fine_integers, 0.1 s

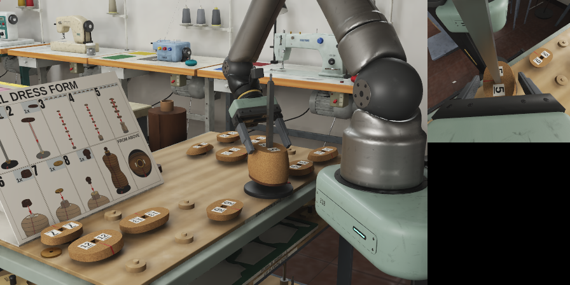R 141 -319 122, -13 70 -70, 99 17 -1, 86. Base. Camera 580 881 492, -24 -93 -27, -97 25 -1
14116,-31890,12152,-15884,-18713,-6502,8619,0,0,0

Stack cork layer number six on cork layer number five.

14294,-33152,13375,-15896,-18722,-6498,8620,-1,-1,2
